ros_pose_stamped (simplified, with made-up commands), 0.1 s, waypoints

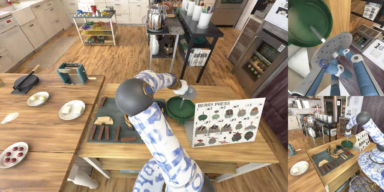R 583 -107 237, 42 -59 -69, 41 -56 72, 27, tips 0 28 102, 19 7 152, -16 4 151. Base. Camera 19 153 796, 68 1 -74, 2 -100 0
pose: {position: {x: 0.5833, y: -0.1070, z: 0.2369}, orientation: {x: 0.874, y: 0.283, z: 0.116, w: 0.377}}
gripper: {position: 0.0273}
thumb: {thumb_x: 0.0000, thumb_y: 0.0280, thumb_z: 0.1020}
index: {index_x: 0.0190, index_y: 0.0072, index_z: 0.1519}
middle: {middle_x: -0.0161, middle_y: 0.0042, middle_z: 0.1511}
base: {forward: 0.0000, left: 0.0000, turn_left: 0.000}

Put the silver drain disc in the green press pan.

pose: {position: {x: 0.5834, y: -0.1070, z: 0.1769}, orientation: {x: 0.874, y: 0.283, z: 0.116, w: 0.377}}
gripper: {position: 0.0125}
thumb: {thumb_x: 0.0000, thumb_y: 0.0279, thumb_z: 0.1021}
index: {index_x: 0.0068, index_y: 0.0055, index_z: 0.1482}
middle: {middle_x: -0.0043, middle_y: 0.0036, middle_z: 0.1473}
base: {forward: -0.0004, left: 0.0002, turn_left: 0.001}
